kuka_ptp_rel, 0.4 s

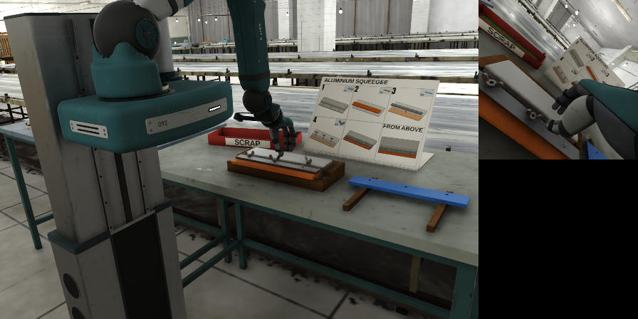R joints -88 54 120 -42 0, 59 517 100, 0 18 -98, 3 98 18, 23, tips 15 28 124, 21 66 125, 4 66 125. Torso joints 831. Base. Camera 640 -432 460, -59 74 -33, 79 61 -6

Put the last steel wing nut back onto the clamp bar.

PTP_REL {A1 5.63, A2 0.86, A3 -3.21, A4 2.40, A5 -0.07}
GRIP(23.3)
